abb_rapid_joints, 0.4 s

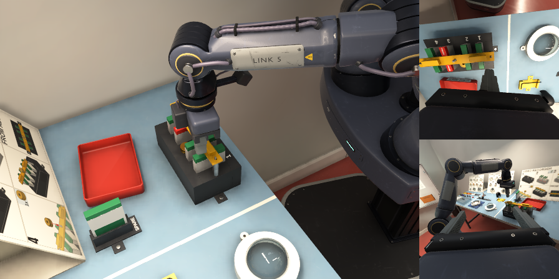R joints 18 -50 -10 139 57 79 91, 223 -141 1185, 55 82 -15, 81 -57 -13, 110. L joints -11 42 7 63 -24 82 26, 572 135 1012, 0 0 -100, -9 100 0, 0. Torso joints 479. Camera 653 658 1603, -13 -67 -73, -97 22 -3
T_ROB_R: MoveAbsJ [18.4,-49.7,-10.0,139.1,56.7,78.7,91.2], vmax, fine, tool0;
T_ROB_R: g_MoveTo 110.0;
T_ROB_L: MoveAbsJ [-11.0,42.1,6.7,63.1,-23.9,81.6,26.1], vmax, fine, tool0;
T_ROB_L: g_MoveTo 0.0;
Set_torso [479.4];

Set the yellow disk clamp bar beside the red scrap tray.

T_ROB_L: MoveAbsJ [-11.6,43.0,9.7,60.9,-25.6,84.1,12.7], vmax, fine, tool0;
T_ROB_L: g_MoveTo 40.0;
